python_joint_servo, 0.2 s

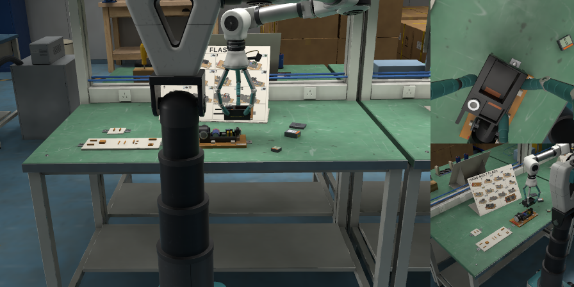R joints 79 48 -99 116 -105 79 73, 383 -138 911, 0 -1 -100, -100 5 0, 65, tips 0 -46 199, 29 18 198, -29 19 199. Torso joints 456. Base. Camera -1211 -199 1398, 93 8 -35, 8 -100 -2
arm.servo_j([1.376, 0.842, -1.725, 2.029, -1.838, 1.374, 1.280])
arm.gripper.move(0.065)
arm.move_thumb(0.000, -0.046, 0.199)
arm.move_index(0.029, 0.018, 0.198)
arm.move_middle(-0.029, 0.019, 0.199)
torso.move(0.456)
base.move(0.000, 0.000, 0.000)

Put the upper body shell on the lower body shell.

arm.servo_j([1.357, 0.746, -1.742, 2.062, -1.873, 1.373, 1.326])
arm.gripper.move(0.049)
arm.move_thumb(0.000, -0.027, 0.197)
arm.move_index(0.029, 0.007, 0.197)
arm.move_middle(-0.026, 0.005, 0.197)
